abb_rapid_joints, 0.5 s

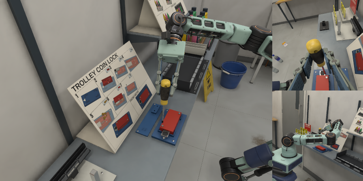R joints 70 85 102 82 146 -80 -68, 557 -49 222, 12 83 -54, 99 -14 0, 32. Torso joints 306. Camera 585 472 615, 11 -78 -61, -99 -12 -3
MoveAbsJ [70.1,85.1,101.7,82.3,146.1,-79.6,-67.7], vmax, fine, tool0;
g_MoveTo 31.7;
Set_torso [305.7];

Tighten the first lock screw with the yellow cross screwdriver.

MoveAbsJ [68.3,86.6,100.7,79.1,145.3,-83.6,-72.3], vmax, fine, tool0;
g_MoveTo 0.1;
